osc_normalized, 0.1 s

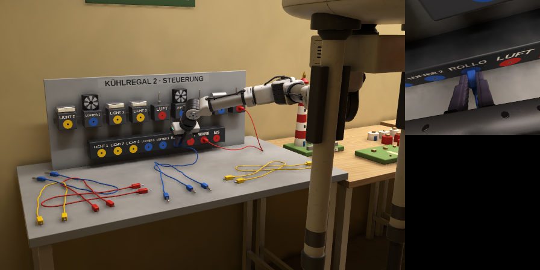R 982 128 71, 65 -1 -76, -1 -100 0, 14. Base. Camera -536 809 508, 86 -45 -24, -46 -89 0

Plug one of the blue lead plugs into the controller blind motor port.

[0.000, 0.000, 0.000, 0.000, 0.000, 0.000, 0.49, 0.000, 0.000, 0.000]
